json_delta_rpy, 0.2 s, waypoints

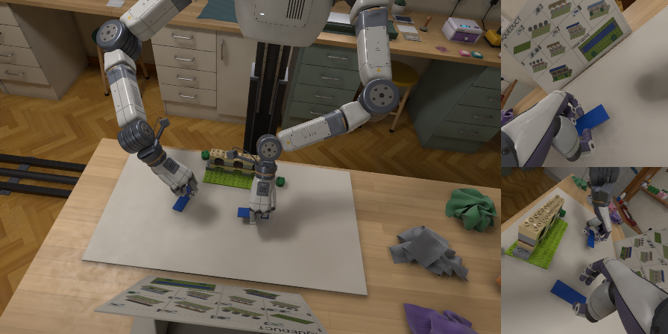R 527 -236 72, -1 0 -100, 27 96 0, 41, tips 15 19 124, 24 75 126, 6 75 125, -9 40 66, -21 39 59. L 564 -6 37, 0 0 -100, -100 -1 0, 16, tips 17 -26 106, 18 -68 108, 6 -45 64, -10 -41 58, -22 -41 52. Base. Camera 1040 -44 851, -63 1 -78, -9 99 9

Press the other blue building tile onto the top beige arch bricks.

{"right": {"position": {"x": 0.0, "y": -0.1, "z": 0.1}, "rotation": {"roll": 0.0, "pitch": -0.1, "yaw": -0.3}, "grip": 0.71, "thumb": {"thumb_x": 0.9, "thumb_y": -29.5, "thumb_z": -0.9}, "index": {"index_x": -6.9, "index_y": 30.5, "index_z": -1.8}, "middle": {"middle_x": 0.1, "middle_y": -31.4, "middle_z": -50.7}, "ring": {"ring_x": -0.1, "ring_y": 0.2, "ring_z": -0.9}, "little": {"little_x": 0.9, "little_y": -0.4, "little_z": -1.2}}, "left": {"position": {"x": -0.1, "y": -0.1, "z": -0.1}, "rotation": {"roll": 0.0, "pitch": 0.0, "yaw": -0.3}, "grip": 0.00, "thumb": {"thumb_x": -0.6, "thumb_y": -2.9, "thumb_z": -1.4}, "index": {"index_x": 0.5, "index_y": 3.7, "index_z": -1.3}, "middle": {"middle_x": 0.0, "middle_y": 0.0, "middle_z": -0.1}, "ring": {"ring_x": 0.4, "ring_y": 1.3, "ring_z": 1.2}, "little": {"little_x": 0.7, "little_y": 0.8, "little_z": 0.7}}, "base": {"forward": -0.1, "left": -0.2, "turn_left": 0.0}}
